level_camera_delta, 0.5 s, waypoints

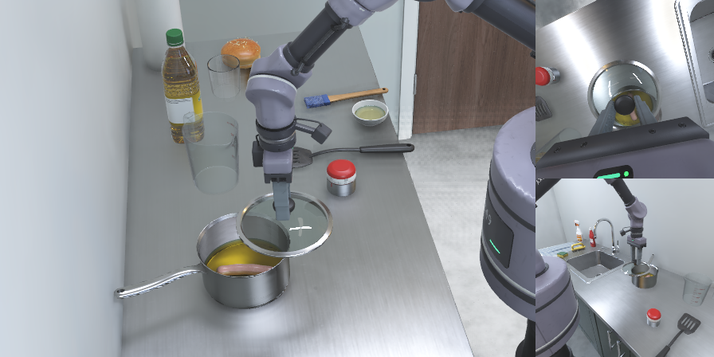R -34 1071 1218, 2 100 0, -5 0 -100, 40. Camera 1254, -4 64 77, 100 6 0

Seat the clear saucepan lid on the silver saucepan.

R421510497500500502490
